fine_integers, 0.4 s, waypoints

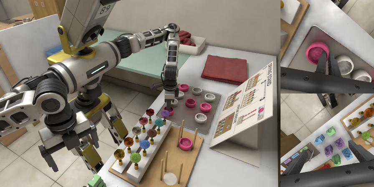R 310 -290 1047, 0 0 -100, 30 95 0, 110. L 315 253 836, 0 0 -100, -48 88 0, 8. Base. Camera 655 -426 1489, -49 63 -60, 81 59 -4
30961,-29021,104742,4749,31040,42,11000,31544,25312,83615,-7819,30414,-15,785,0,0,0

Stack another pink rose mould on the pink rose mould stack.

30942,-29031,104753,4750,31037,45,11000,36810,20992,97027,-5562,30980,-2,517,-2,1,3
